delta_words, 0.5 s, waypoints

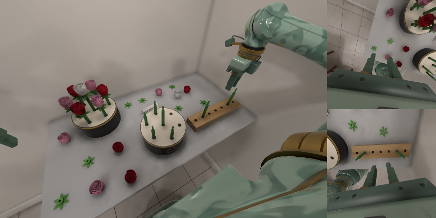R 272 306 390, -2 100 0, 78 2 63, 28. L -337 233 101, -4 100 5, 81 0 59, 34. Base. Camera 507, 0 76 65, 100 0 0

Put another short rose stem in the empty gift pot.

R right 65 down 23 away 45 tipright 1 L right 0 B500500500
